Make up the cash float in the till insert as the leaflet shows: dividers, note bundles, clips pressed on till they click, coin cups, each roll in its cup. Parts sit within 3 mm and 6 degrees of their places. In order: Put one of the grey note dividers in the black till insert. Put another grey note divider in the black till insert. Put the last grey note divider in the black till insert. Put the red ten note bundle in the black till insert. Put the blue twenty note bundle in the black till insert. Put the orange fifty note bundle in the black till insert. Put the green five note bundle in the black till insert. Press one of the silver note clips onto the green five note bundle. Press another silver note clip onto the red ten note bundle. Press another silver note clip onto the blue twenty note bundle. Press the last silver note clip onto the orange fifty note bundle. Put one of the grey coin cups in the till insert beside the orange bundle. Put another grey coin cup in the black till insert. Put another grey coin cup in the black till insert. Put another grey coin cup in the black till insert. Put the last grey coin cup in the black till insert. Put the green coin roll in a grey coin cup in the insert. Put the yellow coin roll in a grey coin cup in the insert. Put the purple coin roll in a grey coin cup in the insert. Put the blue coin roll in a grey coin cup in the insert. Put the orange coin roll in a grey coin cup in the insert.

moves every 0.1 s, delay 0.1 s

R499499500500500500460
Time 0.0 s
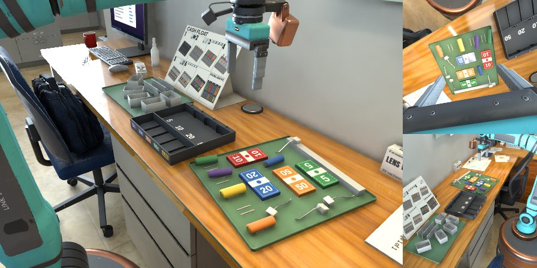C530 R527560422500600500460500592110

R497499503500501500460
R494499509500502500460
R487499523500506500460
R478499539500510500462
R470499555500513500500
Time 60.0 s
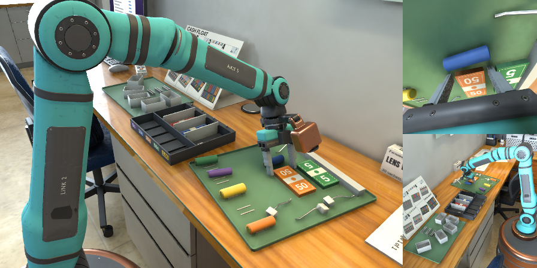C530 R562635433518591463590500544071

R499499499500500500490
R499499499500500500490
R499499499500500500490
R500497499
R500490500
R499480500
R496465502501498500500
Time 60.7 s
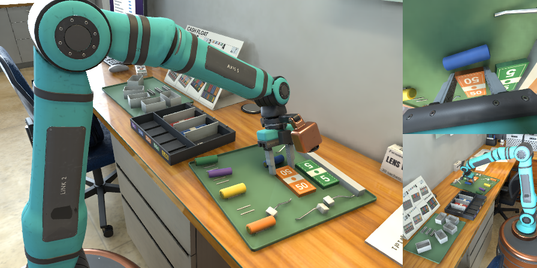C530 R562634433518591463590500544057

R491453504501494500500
R479448513503483502500
R466449522506471504500
R452459530508460506500
R443470535508454508500
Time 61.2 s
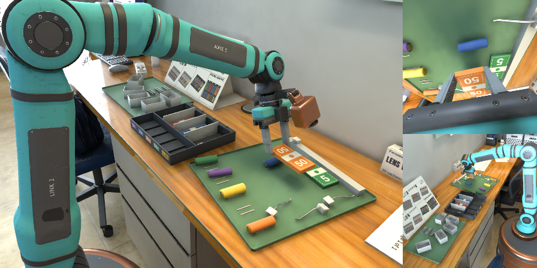C530 R556616437522593470580501560057

R438483538507451510500
R436493539506449512500
R435498538505449513500
R434500536503449514500
R435500535500450513500
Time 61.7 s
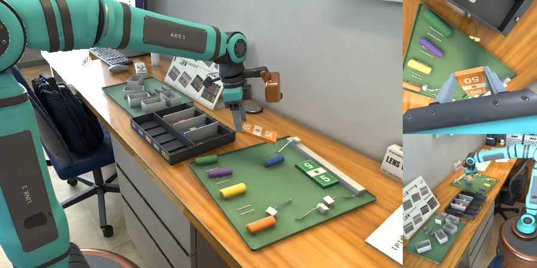C530 R529608454519598495517501598057

R438500533499452513500
R446501528498459511500
R457502521498467509500
R472506513498479506500
R484509506499489503500
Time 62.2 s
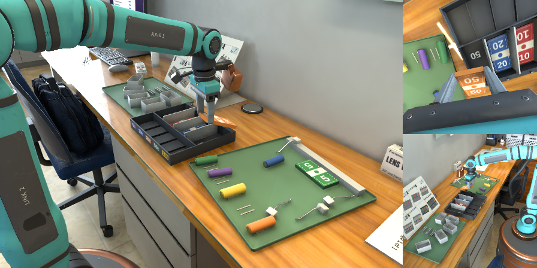C530 R504608467503600501450501587057

R494508502500496501500
hold
hold
hold
R500501499502500498500
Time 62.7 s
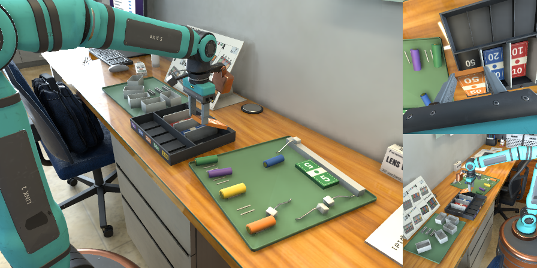C530 R500611469500600500442500581057

R500504499503500496500
R499513499503500496500
R499522499
R500528499
R500527499
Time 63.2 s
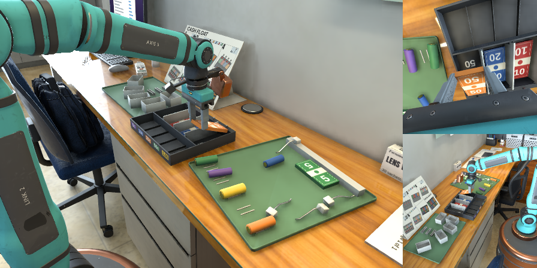C530 R500617469504600503442500581057

R500519499
R499512499
hold
hold
hold
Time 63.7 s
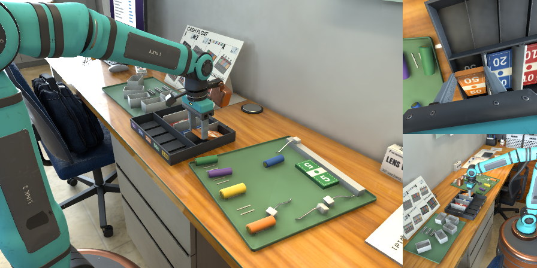C530 R500624469504600503442500581057

R500499499500500500515
R500499499500500500511
hold
hold
R499498499
R500492499
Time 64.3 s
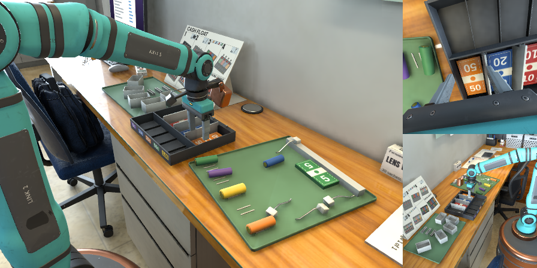C530 R500624469504600503442500581068

R503485498500502500500
R516482492500509500500
R530485485500518501500
R549491476500528501500
R562496471500536501462
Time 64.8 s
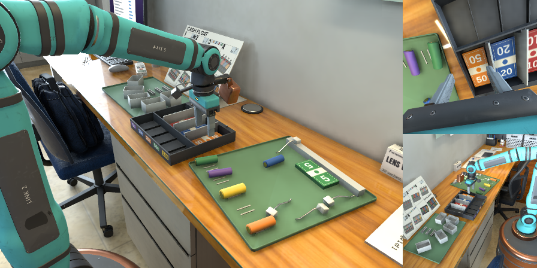C530 R507619466503600502454499589068

R570499467499541501500
R573499466499542500500
R574499465499543500500
R574499465500543500500
R574499465500543500500
